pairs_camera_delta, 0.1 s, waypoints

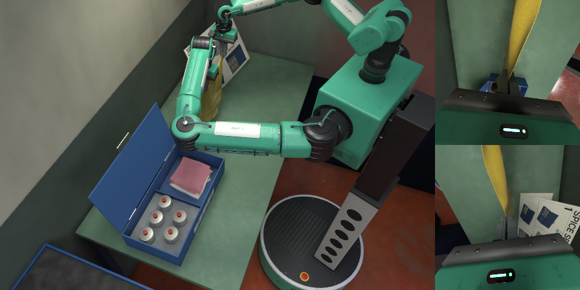R 26 -408 1539, 0 65 76, -93 -29 24, 2. L -52 -238 1440, 2 61 80, 93 28 -23, 2. Base. Camera 2135, -1 -62 -78

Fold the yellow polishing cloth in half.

R: position x=-15 y=+4 z=+17 rotation rx=+0.1 ry=+0.2 rz=+0.1 grip=-2 | L: position x=-15 y=+3 z=+17 rotation rx=+0.3 ry=-0.1 rz=+0.1 grip=-2 | base forward=+0 left=+0 turn_left=+0.0
